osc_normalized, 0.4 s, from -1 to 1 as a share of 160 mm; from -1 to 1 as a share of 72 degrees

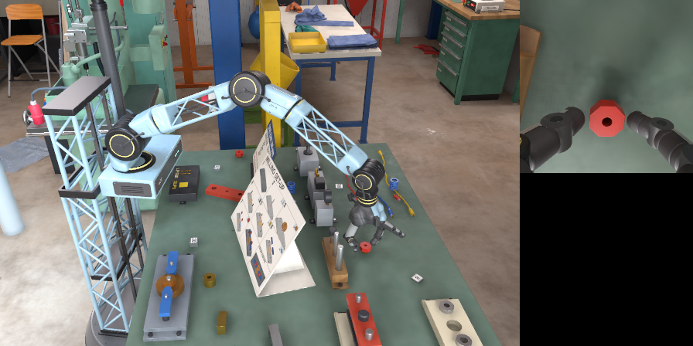R 916 -156 36, 6 3 -100, 87 49 6, 43, tips 0 -35 176, 30 119 162, 0 32 178, -30 125 157. Base. Camera 765 -1430 1103, -13 84 -53, 99 14 -2

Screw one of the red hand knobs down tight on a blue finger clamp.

[0.001, -0.003, -0.028, 0.000, 0.000, 0.000, 0.72, 0.000, 0.032, 0.000, 0.000, 0.000, 0.000, 0.000, -0.036, -0.003, 0.000, 0.000, 0.000, 0.000, 0.000, 0.000]
